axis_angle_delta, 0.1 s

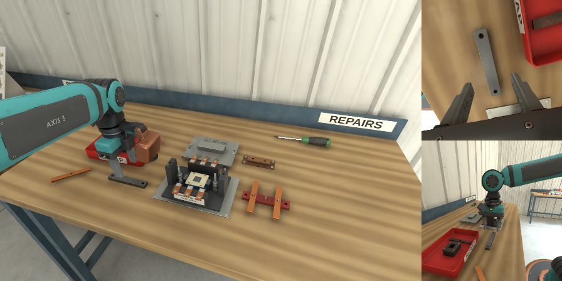R 518 119 70, 0 -1 -100, 100 3 0, 57. Base. Camera 146 -290 515, 76 28 -59, 34 -94 -2

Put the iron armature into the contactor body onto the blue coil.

position: -0.3 1.1 -0.6; rotation: 0.98 0.07 0.21 0.5
base: 0.0 0.0 0.0
